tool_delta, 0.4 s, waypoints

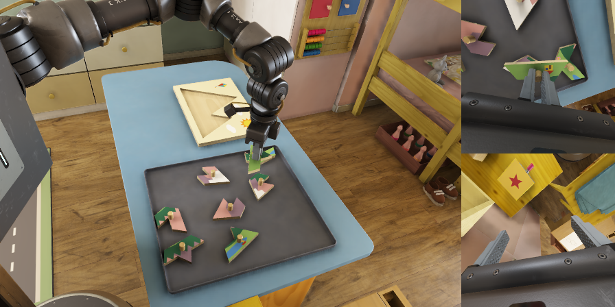R -97 349 -202, 0 100 0, 9 0 100, 110. L 114 634 656, 1 100 0, 38 0 93, 12. Base. Camera 731, 5 70 72, 100 -6 0

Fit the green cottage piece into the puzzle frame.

R500500500500500500500 L622593500500501481488 B500500500
